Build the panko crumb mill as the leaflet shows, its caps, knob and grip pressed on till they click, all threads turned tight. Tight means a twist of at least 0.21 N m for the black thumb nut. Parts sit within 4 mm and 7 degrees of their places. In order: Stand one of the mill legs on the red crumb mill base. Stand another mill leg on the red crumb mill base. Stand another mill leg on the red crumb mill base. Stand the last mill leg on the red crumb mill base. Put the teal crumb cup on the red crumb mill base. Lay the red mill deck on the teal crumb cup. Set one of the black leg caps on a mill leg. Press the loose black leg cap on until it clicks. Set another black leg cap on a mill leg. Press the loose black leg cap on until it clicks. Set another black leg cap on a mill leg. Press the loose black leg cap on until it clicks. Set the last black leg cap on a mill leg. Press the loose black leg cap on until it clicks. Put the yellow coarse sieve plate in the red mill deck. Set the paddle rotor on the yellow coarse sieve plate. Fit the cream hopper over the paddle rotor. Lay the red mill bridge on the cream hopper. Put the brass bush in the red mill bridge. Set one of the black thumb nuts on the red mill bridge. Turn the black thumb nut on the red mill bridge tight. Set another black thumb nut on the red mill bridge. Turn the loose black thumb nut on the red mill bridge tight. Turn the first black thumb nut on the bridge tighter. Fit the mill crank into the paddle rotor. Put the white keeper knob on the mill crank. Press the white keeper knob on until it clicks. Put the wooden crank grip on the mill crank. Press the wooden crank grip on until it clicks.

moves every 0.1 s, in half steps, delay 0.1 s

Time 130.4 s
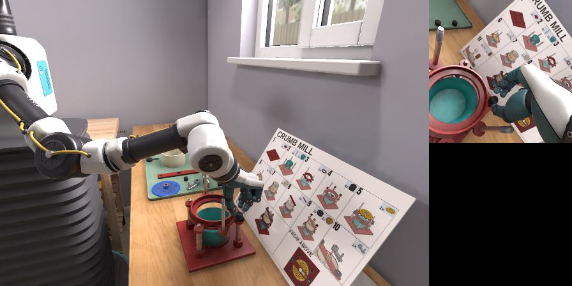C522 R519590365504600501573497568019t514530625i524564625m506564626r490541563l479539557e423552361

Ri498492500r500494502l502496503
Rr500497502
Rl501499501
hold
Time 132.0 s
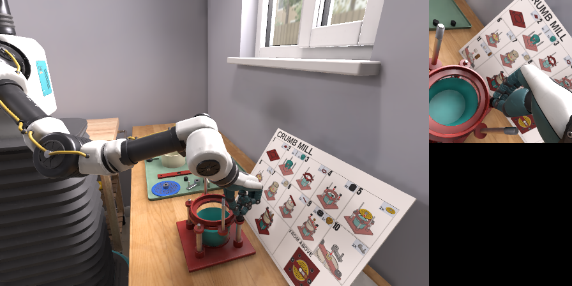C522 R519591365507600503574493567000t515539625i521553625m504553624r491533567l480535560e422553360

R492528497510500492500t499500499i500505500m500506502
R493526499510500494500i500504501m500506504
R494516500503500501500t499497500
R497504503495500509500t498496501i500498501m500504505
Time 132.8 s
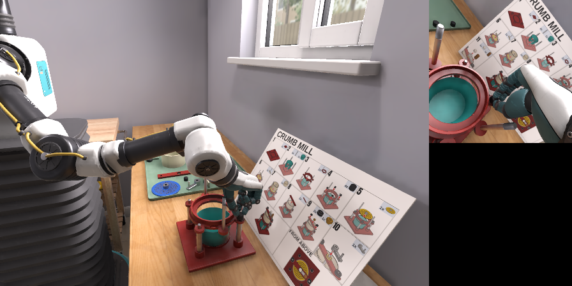C522 R519590365505600502574495567000t515539625i521554625m504555626r491533567l480535560e422553360

Ri500501500m500499499
Rm500501501
hold
hold
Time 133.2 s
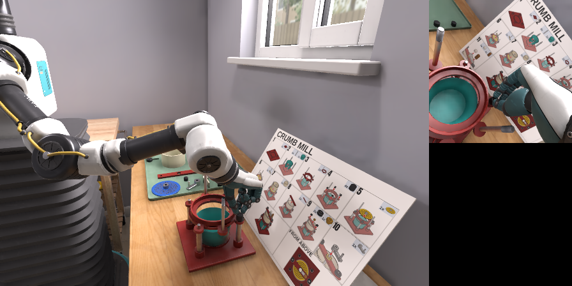C522 R518590365505600501574496567000t515539625i521555625m504554625r491533567l480535560e422553360

R498466505t500494500i503505500m502506500r500506496l499504498
R495440513498496501500t500488500i503512500m502513500r499507499
R485446547498486501500
R475476586499476503500l500501501
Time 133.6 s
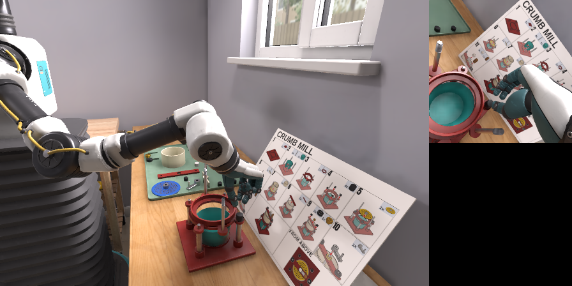C522 R518582368504600501571496570019t515530625i524564625m506564625r490539566l479538558e423552361

R471500607501468502500m500502500
R471510612500466500500
R466516612498466501500
R464516611499468503500
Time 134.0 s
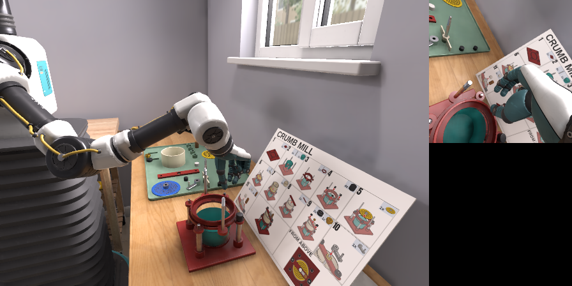C522 R512584391503600501553497585024t515528625i524567625m506566625r490540567l479539559e423558371

R460514608499468503500
R456516607501468502500
R450516603500468500500
R447514600498468501500
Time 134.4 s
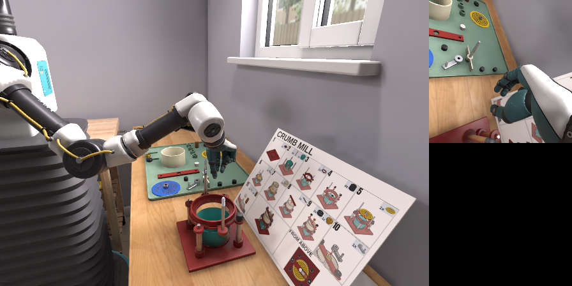C522 R503588413502600501533498594024t515528625i524567626m506566625r490540567l479539559e422564383

R441514598498468501500
R439514597499470503500
R435514594499470503500
R433514593499470503500
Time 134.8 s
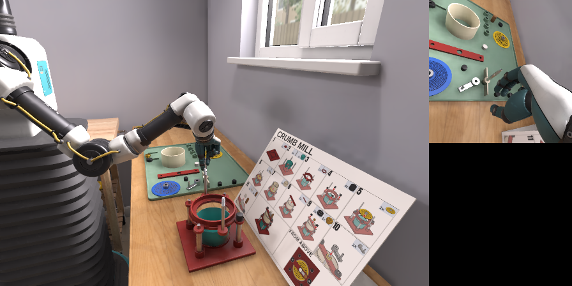C522 R491591432501600500511500599024t515528625i524567626m506566625r490540567l479539559e417569398

R432514591500470500500
R434514586500472500500
R444510573499476503500
R459506556499482503500
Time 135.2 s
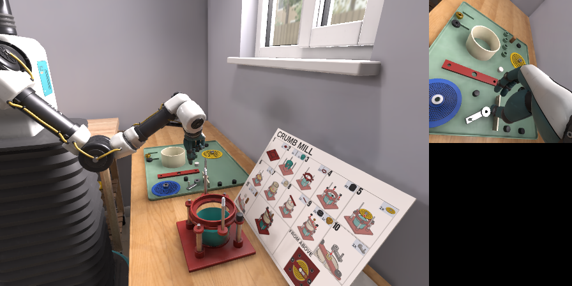C522 R478595450500600500491500600024t515528625i524567626m506566625r490540567l479539559e411572413

R476502532
hold
hold
hold
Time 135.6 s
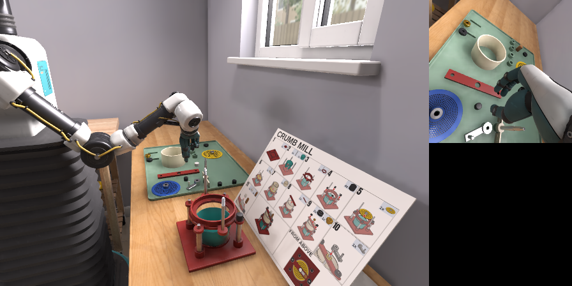C522 R475595454500600500487500599024t515528625i524567626m506566625r490540567l479539559e409572417

hold
R496520502499498498500t500498500i500502500m500502500
R496546500
R492568497500498500500
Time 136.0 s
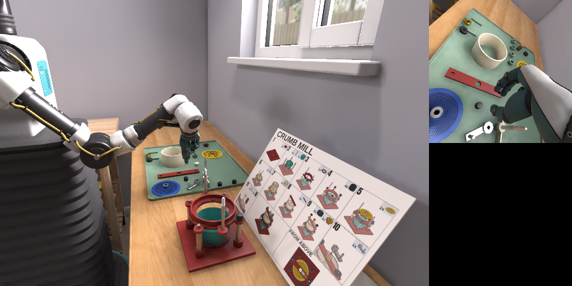C522 R475600453500600499486501599026t515527625i524568626m506568625r490540567l479539559e408573416

R494574496502498499500
R494568496
R496552500
R496536502
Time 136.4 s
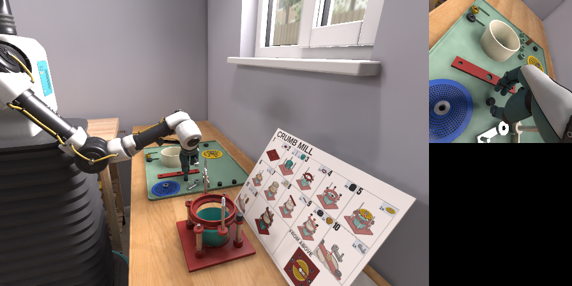C522 R474614453500600500485500599027t515526625i524568626m506568625r490540567l479539559e405576414

R496526502
R498514501
hold
hold
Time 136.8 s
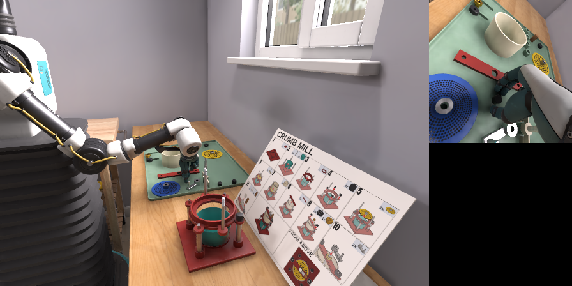C522 R474618453500600500485500599027t515526625i524569626m506568625r490540567l479539559e404576414

hold
Rt500499499
Rt500507500i500494500m500495500
Rt500506500
R496496502t500505500i500494500m500495500
Rt500505500i500494500m500495500
Rt500505500i500494500m500495500
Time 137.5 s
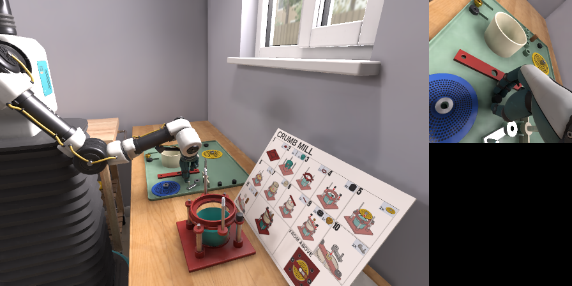C522 R474618453500600500485500599016t515531625i524562626m506563625r490540567l479539559e404577414

R498496501i500494500m500495500
Rt500502499i499498499m500499499
Rt501507498i499497499m500498499r500501498l500501499
R498492501t501511496i498496498m500497498r500500497l500500497
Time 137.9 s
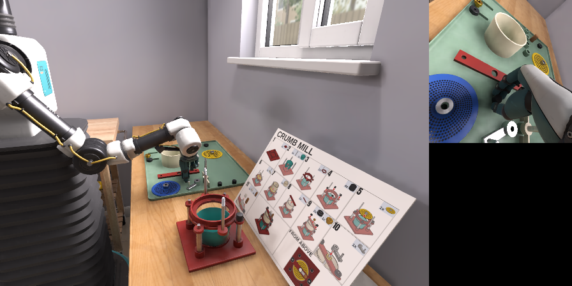C522 R474618453500600500485500599012t515532625i524559626m506560625r490540567l479539559e404576414

R498472501t501510497l501500497
R497450499i499494498m500495498r500500497l501501497
R501428491500506500500r500500497l501501497
R502418480500514500500r500500497
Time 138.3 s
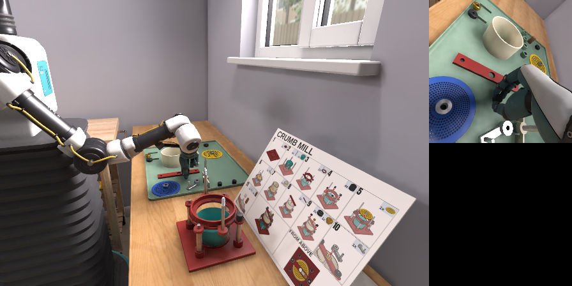C522 R474612452500600500486500599010t515534624i524559626m506560625r490540563l479540556e405576414

R506428463500526500500r500500497l500500498
R508452451498534501500
R507466445499536503500r500501497l500500498
R510470446500538500500
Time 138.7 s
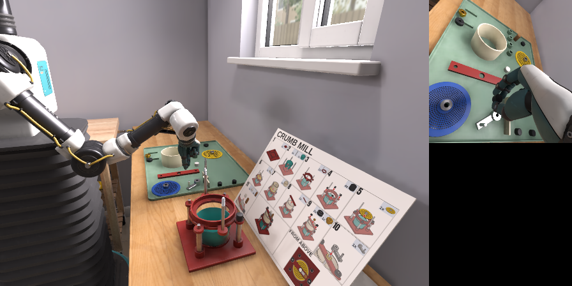C522 R476599444500600500505500600010t515534624i524559626m506560625r490540560l479540553e405578406

R509472444500538500500
R510470446500538500500r500501498l500501499
R510470446500538500500
R510470446500538500500
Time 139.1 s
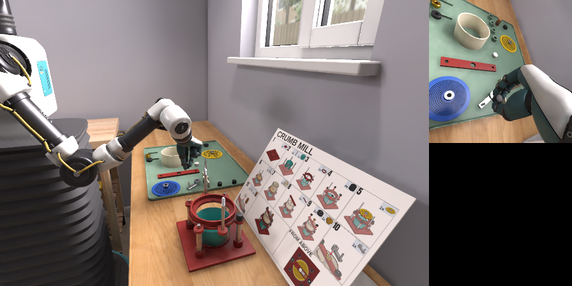C522 R479593432500600500532500595010t515534624i524559626m506560625r490541557l479540552e404579395

R507472445500538500500
R509472444500538500500r500501499l500501499
R510472446500538500500
R510470446499538498500
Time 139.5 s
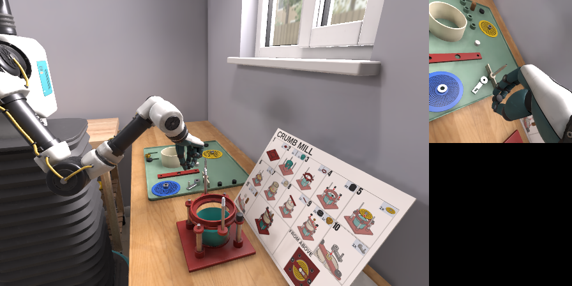C522 R481588420500600500557500582010t515534624i524559626m506560625r490542556l478541551e402579383

R508470447497538499500
R507470445498538501500
R510470446500538500500
R511470443500538500500
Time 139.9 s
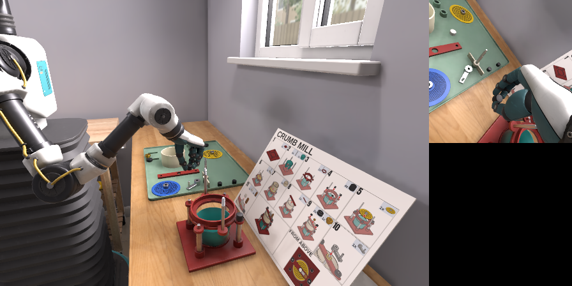C522 R483582409500600500577500564010t515534624i524559626m506560625r490542556l478542551e402577373

R509472444500538500500
R510470446498538501500
R508472447498536501500
R510470446499536498500
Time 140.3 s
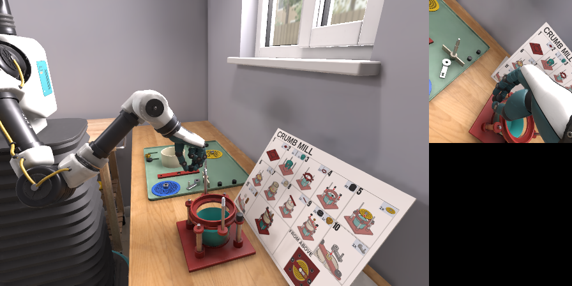C522 R486577397499600500591500541010t515534624i524559626m506560625r490542556l478542551e403573364

R510470446499538498500
R510470446500538500500
R510470446498538501500
R510470446498538501500
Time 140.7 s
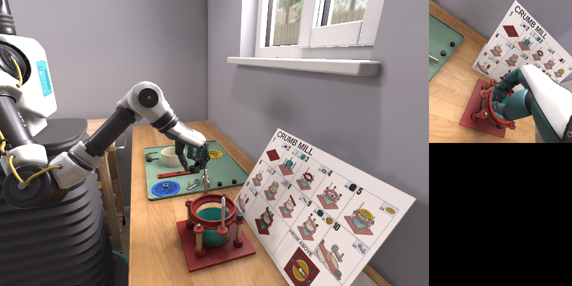C522 R488572385500600500599500515010t515534624i524559626m506560625r490542556l478542551e404569357

R510470446499538498500
R510472446500538500500
R509472444500538500500
R510474446498538501500
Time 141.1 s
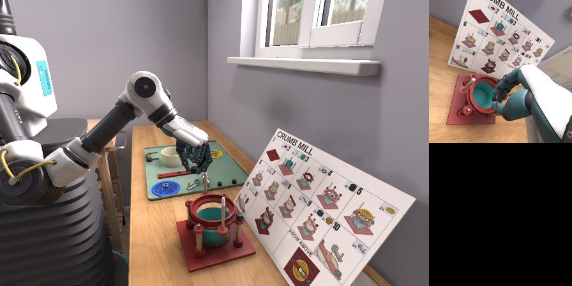C522 R491566374500600500599500488010t515534624i524559626m506560625r490542556l478542551e406564353

R509480444497538499500
R508490447500538500500
R511508448500538500500
R510528450498536501500
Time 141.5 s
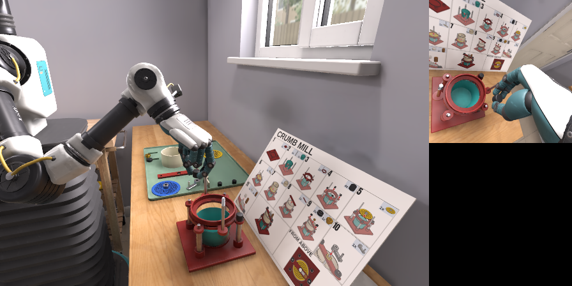C522 R493564362500600500592500461010t515534624i524559626m506560625r490542556l478542551e407561351

R506556467498524501500t502509498r499501500
R500576485497512499500
R498584496499504498500
R496580502
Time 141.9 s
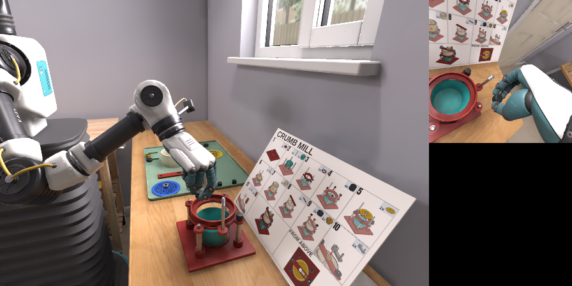C522 R494577356500600500585500448010t515534625i524559626m506560625r490543556l478542551e403566353

R496564502
R497548503
R498524501
hold
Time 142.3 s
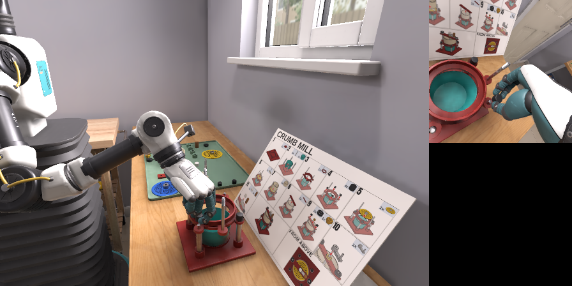C522 R494590356500600500585500448010t515534625i524559626m506560625r490543556l478542551e399570354

hold
R499496503
hold
R498496505500506500500
R495498509500518500500
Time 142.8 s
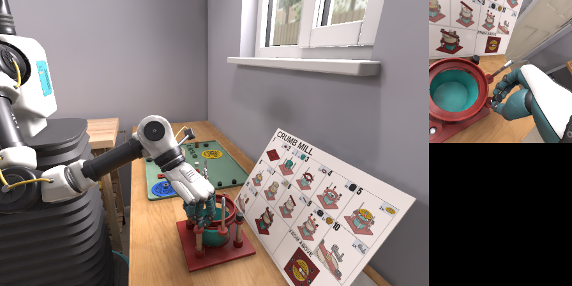C522 R494590356500600500585500447010t515534625i524559626m506560625r490543556l478542551e399570355

R495500509500520500500
hold
R499500503
R498504501
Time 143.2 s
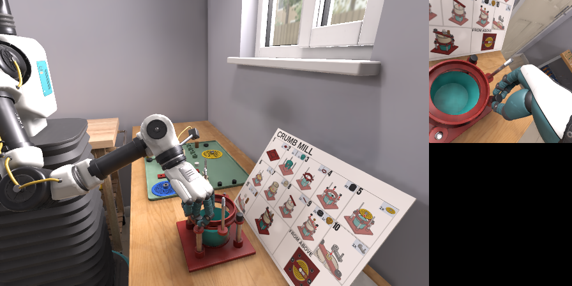C522 R494591357500600500579500439010t515534625i524559626m506560625r490543556l478542551e400572359

R498508501
R496508502
R497508503
R499508503
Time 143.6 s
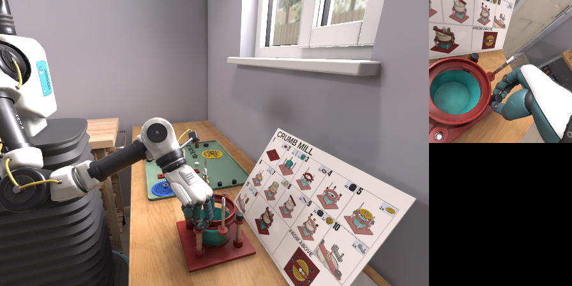C522 R494593357500600500580500439010t515534625i524559626m506560625r490543556l478542551e399573359

hold
R498500501
hold
hold
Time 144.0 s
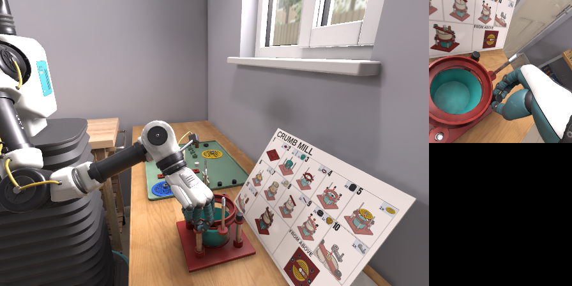C522 R494594357500600500580500439010t515534625i524559626m506560625r490543556l478542551e399573360

Rt501507498i499497499m500497499
R499494503t500502500i500499500m500499500
R499486503t500499500i500501500m500501500
R499478503t500497500i500503500m500503500
R500472504497500497500t500496500i500504500m500505500
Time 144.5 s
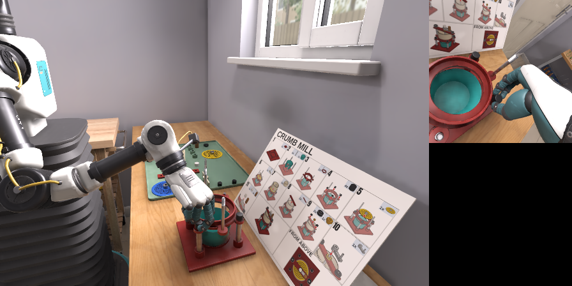C522 R494593357500600500580500439013t515533625i524560626m506561626r490543556l478542551e399573359

R498474505492500497500i500504500m500504500
R498484505m500501500r500499502l500499502
Rr501497504l500499503
Rr500498506l501498506
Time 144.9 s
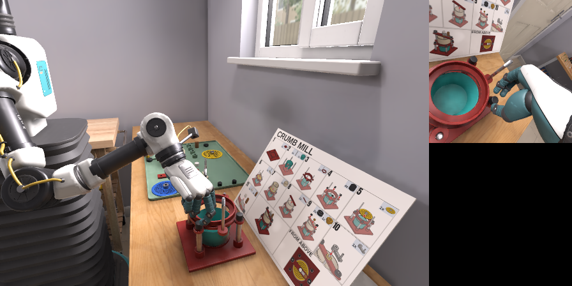C522 R494589358501600497580497439020t515529625i524564626m506565625r490542557l478541551e400573361

Rr500499504l501499503
Ri499500500
Rr500500502l500500502
Rt500509500i497494500m498493500r501494503l502496503
Rt500510500i497490500m498490500
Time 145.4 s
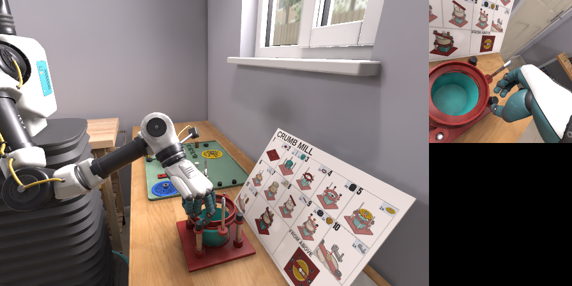C522 R494589357501600497580497440020t515529625i523564626m506564625r490540563l478540556e400573361

Rt500509499r501494503l502496503
Rr500497502l501498502
Rr500498502
hold
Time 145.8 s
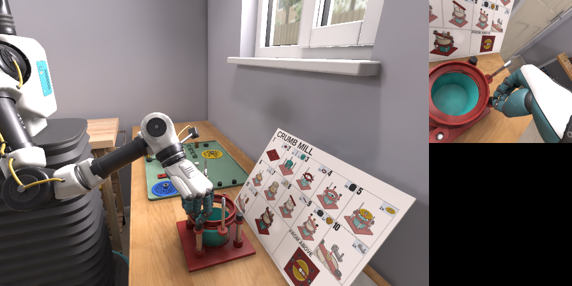C522 R494590357501600497580497440000t515539624i521554626m504554625r491533567l480535560e400573361

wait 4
R496500502499502498500
R496506502
R496512502
R498514501
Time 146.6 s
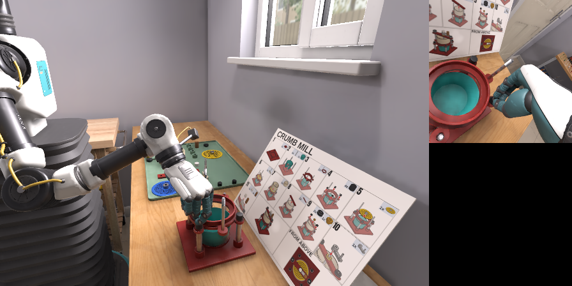C522 R494591357502600496579496439000t515539624i521554626m504554625r491533567l480535560e399574361

R496518502i501500499m499501500
R496524502498500501500i501501499m499502500
R496526502497500497500i501503500m499504502
R494526502493500494500i501504501m499506504
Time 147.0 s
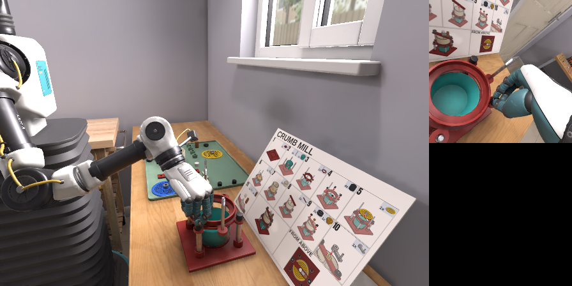C522 R494591358505600494579493439000t515539624i521554624m504553624r491533567l480535560e398574362

R493526503492500490500t500500501i501504502m499507505
R494526502492500492500m499509505
R496516502498500501500t500498502i500501502m500509506
R498506501506502510500t500496502i499499501m501509506
